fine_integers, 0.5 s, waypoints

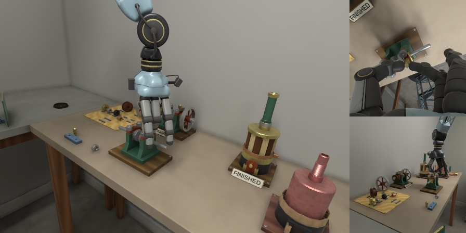R 572 -179 992, 3 0 -100, -67 -75 -2, 8, tips 0 -19 158, 30 95 177, 0 12 160, -30 95 176. Base. Camera 68 -464 1253, 87 35 -36, 40 -91 9
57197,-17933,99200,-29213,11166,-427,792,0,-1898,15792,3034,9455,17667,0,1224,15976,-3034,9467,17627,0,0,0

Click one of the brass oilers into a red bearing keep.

57216,-17940,98441,-29216,11162,-430,0,0,9,14582,3034,9856,17418,0,-1565,14068,-3034,9867,17479,13,-4,3
